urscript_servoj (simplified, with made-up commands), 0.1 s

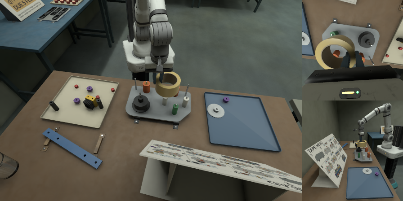R joints 4 12 109 0 59 6, 516 -31 231, 0 0 -100, -18 -98 0, 16. Torso joints 585. Base. Camera 980 -186 721, -59 16 -79, 24 97 2
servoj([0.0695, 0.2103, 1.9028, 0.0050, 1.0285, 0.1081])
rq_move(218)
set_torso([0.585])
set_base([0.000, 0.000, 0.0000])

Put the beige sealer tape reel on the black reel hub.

servoj([0.1851, 0.1900, 1.8937, -0.0022, 1.0577, 0.0016])
rq_move(255)
